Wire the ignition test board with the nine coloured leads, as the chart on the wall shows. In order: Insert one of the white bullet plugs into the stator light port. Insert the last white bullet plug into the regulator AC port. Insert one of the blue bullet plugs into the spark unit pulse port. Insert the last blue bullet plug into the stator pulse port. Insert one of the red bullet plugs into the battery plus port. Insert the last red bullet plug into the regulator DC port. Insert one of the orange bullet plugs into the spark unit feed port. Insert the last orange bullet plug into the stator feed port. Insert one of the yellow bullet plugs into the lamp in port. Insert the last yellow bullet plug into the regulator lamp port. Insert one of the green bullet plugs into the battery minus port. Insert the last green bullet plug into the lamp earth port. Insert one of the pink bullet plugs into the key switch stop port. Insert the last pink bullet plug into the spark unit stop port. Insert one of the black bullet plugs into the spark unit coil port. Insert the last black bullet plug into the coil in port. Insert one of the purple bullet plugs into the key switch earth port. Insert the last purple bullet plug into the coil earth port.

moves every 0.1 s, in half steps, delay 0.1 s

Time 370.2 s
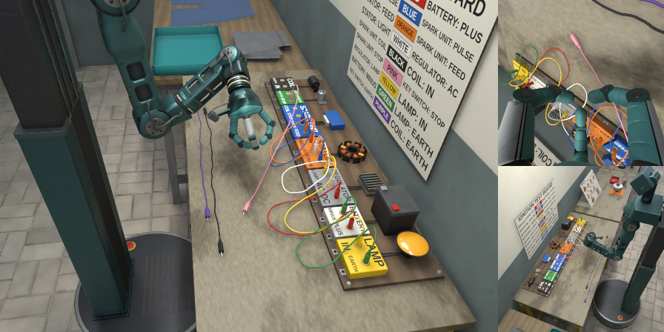C540 R511656458525587458502542591024t500480636i518510636m482510636e442642474

R486534444482518527500
R488548445484520528500
R489558450486520524500
R493564459488516516500
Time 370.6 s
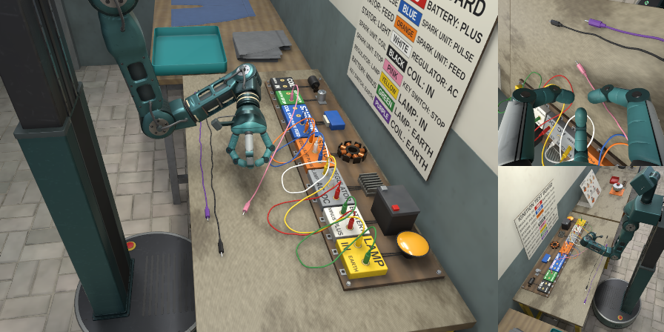C540 R508665446502585447505553585024t500480636i518510636m482510636e446642474

R496560470492508509500
R497538485497504505500
hold
hold
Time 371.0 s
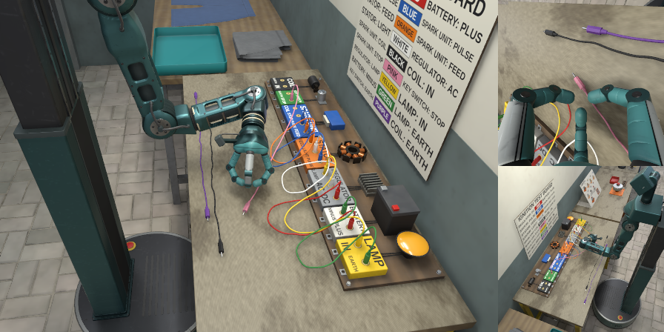C540 R507673442495583444506556583024t500480636i518510636m482510636e447642474

hold
R500500500
R501504498
R500514488
R499528477498502499500
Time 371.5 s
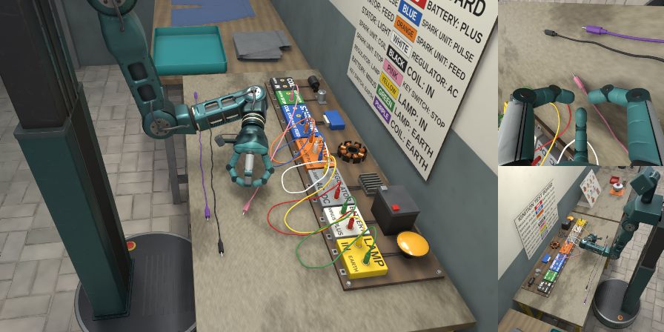C540 R507674442496583444506556583024t500480636i518510636m482510636e447642473

R498538471
R499542474500502500500
R498536483
R500528491
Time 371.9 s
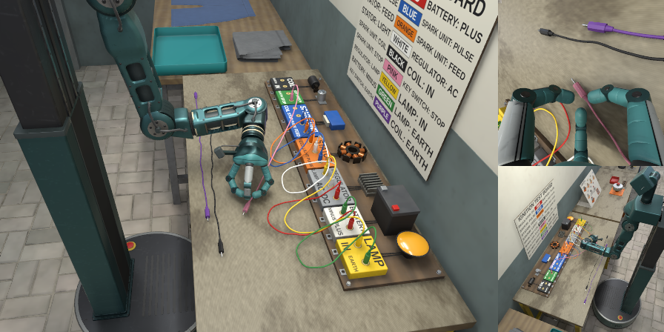C540 R507682436495583444507556582024t500480636i518510636m482510636e446642472

R499516497
hold
Rt500505500i496498500m504498500
R500508500500500500500
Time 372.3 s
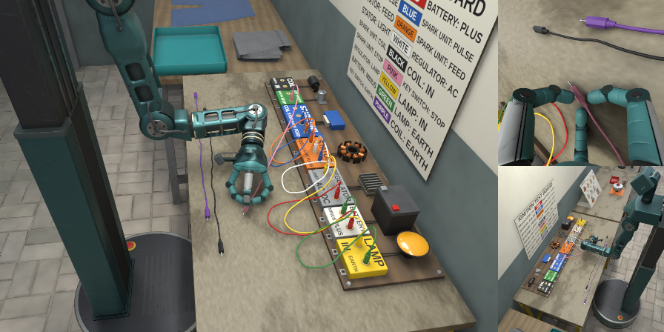C540 R507684436495583444508556583023t500480636i517510636m483510636e446642472

hold
Rt500504500i496498501m504498501
Rt500504500
Rt500504500i496498500m504498500
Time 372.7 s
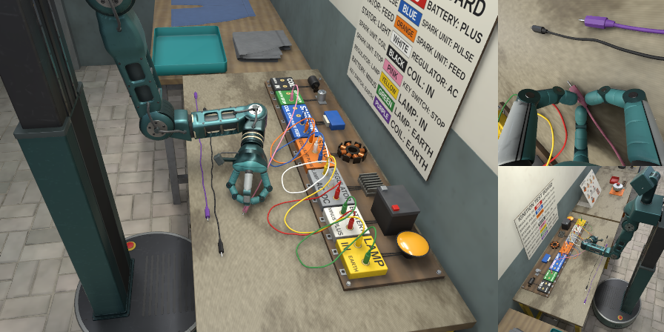C540 R507684436495583445508556583013t500486636i513507636m487507636e446642472

Rt500499500i496498500m504498500
Rt500499500i496498500m501500500
Rt500502499i497498498m503498498
Rt500504498i495497496m505497496
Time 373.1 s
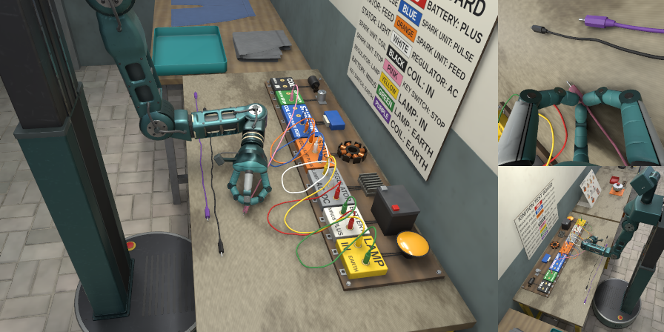C540 R507684436495583444508556583008t500487636i510506637m489506637e446642472

R499500497t500505497m506497495
R501492498i494497495m507496495
R501482498t500504498
R500472500i492496494m508496494
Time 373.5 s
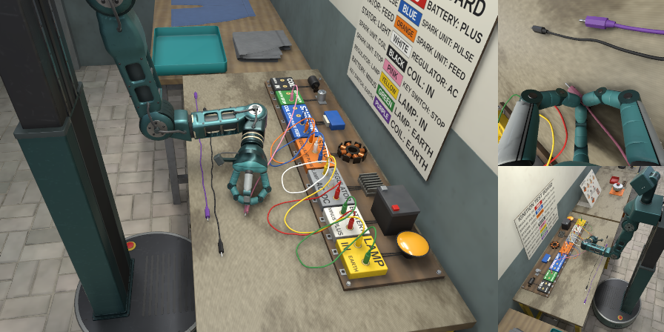C540 R507683436495583444508556583005t500490634i510506636m490506636e446642472

R499468502t500504499i492495494m508495494
R500468500t500503499i491495493m509495493
R500474500t500503499i490494493m510494493
R500486500t500503499i489494492m511494492
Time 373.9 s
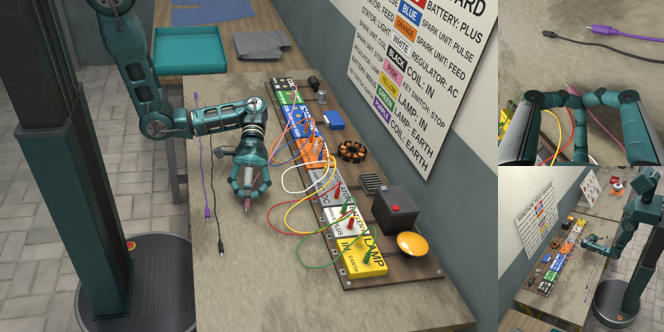C540 R507677436495583444508556583002t500494633i509505636m491505636e446642472

hold
Rt500504498i488493491m512493491
Rt500505498i487492490m513492490
R501484503503502499500t500505497i486492489m514492489
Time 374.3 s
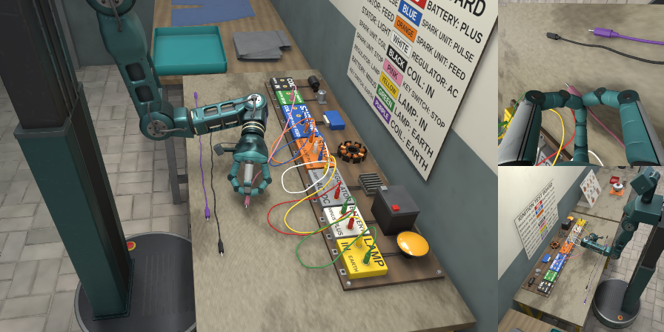C540 R507676436495583444508556582002t500494633i509505637m491505637e446642472

R505456507509506496500t500506497i485492488m515492488
R509430521515502490500t500507496i484491487m516491487
R515418538520494486500
R519424552522484482500t500508495i483490485m517490485
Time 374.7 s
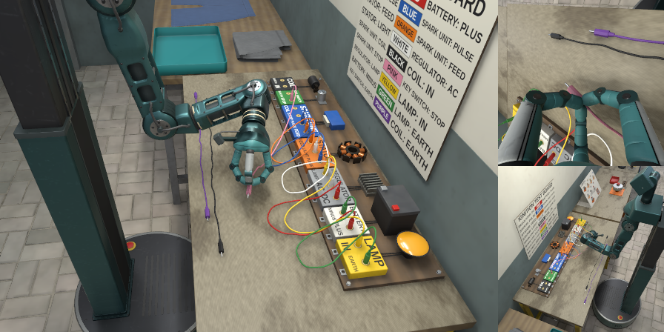C540 R509664440500588452511547587001t500495634i509505638m491505637e448642473

R522436559520478477500t500508494i482490484m518490484
R523452561518478473500
R524462562519480471500
R525472561520482472500t500509493i482489483m519489483
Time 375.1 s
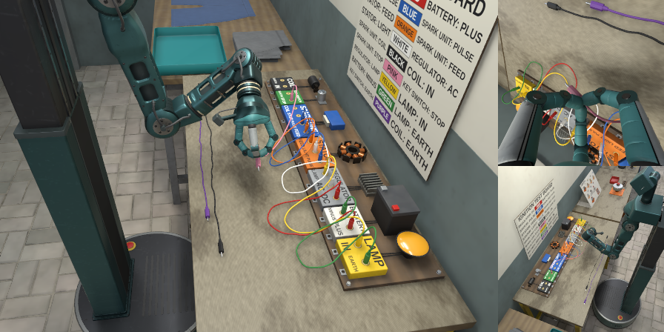C540 R514653453523591466504534594001t500495634i509505638m491505637e448642475

R524482560523484472500
R522488559527488474500
R520492558530492476500
R520494553532496477500
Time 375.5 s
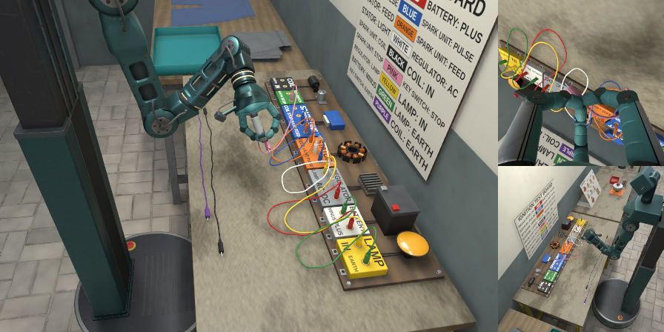C540 R519650466542589485501516599001t500495634i509505638m491505638e446642475

R520496550533496478500
R518496549534498480500t500509494
R517496547536500481500
R519496548538502485500
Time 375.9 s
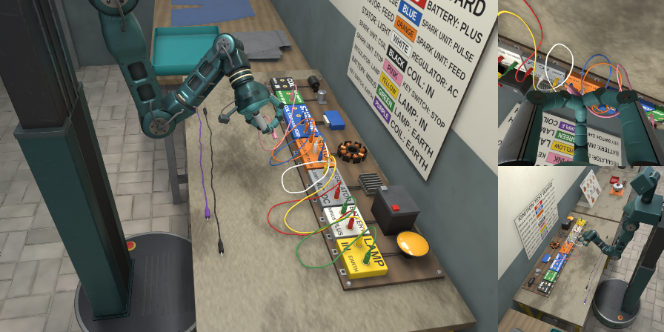C540 R524649477555583507500492600001t500495634i509505638m491505638e444642474

R519496548539502488500
R519496548538504490500
R518496549537504491500
R520496550538506494500
